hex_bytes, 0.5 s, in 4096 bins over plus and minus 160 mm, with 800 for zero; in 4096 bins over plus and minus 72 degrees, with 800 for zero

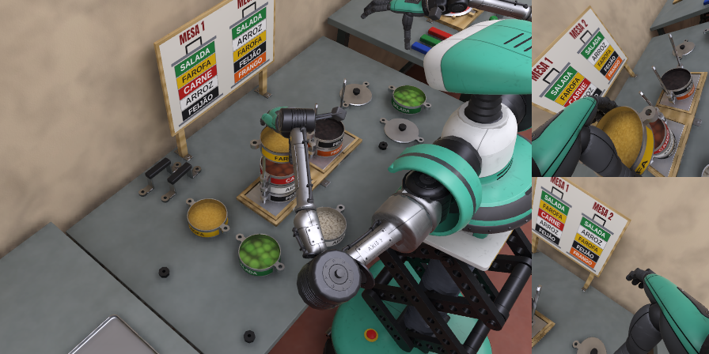R 346 891 1298, -36 93 4, -79 -33 51, 96, tips 15 -31 112, 21 124 112, 4 124 113, -12 125 110, -29 120 89. L 51 925 897, -2 100 8, 25 9 -97, 96, tips 15 13 122, 21 -108 122, 4 -107 126, -12 -104 123, -28 -102 103. Base. Camera 1201, 0 76 65, 100 0 0

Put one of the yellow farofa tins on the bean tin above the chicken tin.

800800800800800800000800800800800800800800800800800800800800800800CAA3958867F87C8632101800800800800800800800800800800800800800800800800800800
